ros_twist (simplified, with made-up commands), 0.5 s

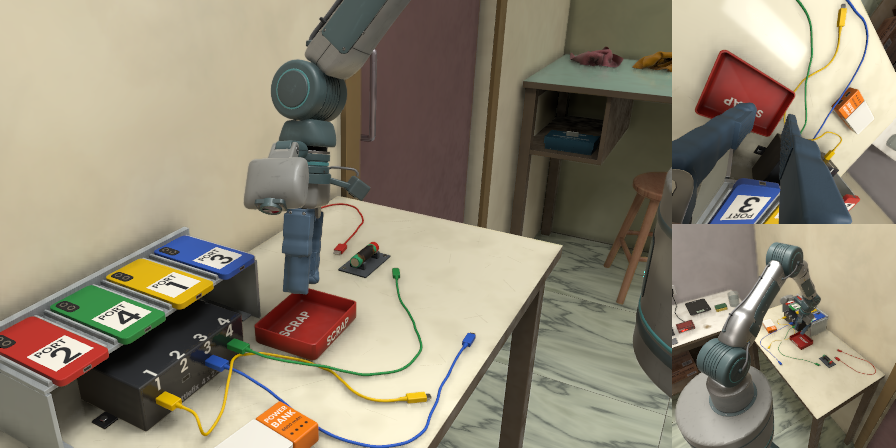R 486 422 95, -15 29 -95, -46 82 32, 36. Camera -64 947 526, 61 -67 -41, -74 -67 -1

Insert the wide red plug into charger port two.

twist: {linear: {x: 0.084, y: -0.181, z: -0.002}, angular: {x: -0.01, y: -0.02, z: 1.08}}
gripper: {position: 0.036}
